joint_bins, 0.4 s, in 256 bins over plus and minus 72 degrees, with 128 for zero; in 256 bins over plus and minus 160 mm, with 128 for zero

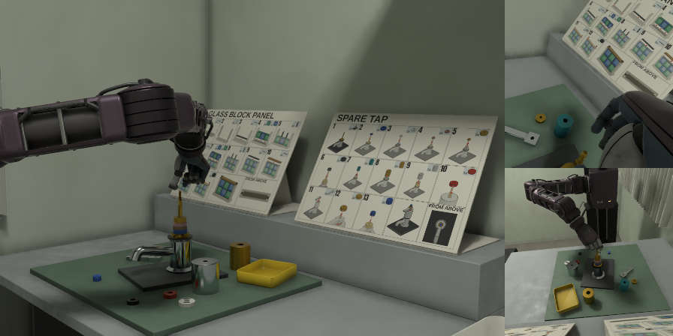R joints 104 45 -104 92 106 -45 21, 556 -83 1007, -17 30 -94, 88 48 0, 24, tips 13 14 90, 13 64 92, 5 37 62, -8 34 55, -18 33 50. Torso joints 622. Camera -186 -1143 1202, 67 74 -11, 74 -67 1

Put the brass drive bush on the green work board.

126 128 128 128 126 130 128 75 128 128 128 128 128 128 128 128 128 128 128 128 128 128 128 128
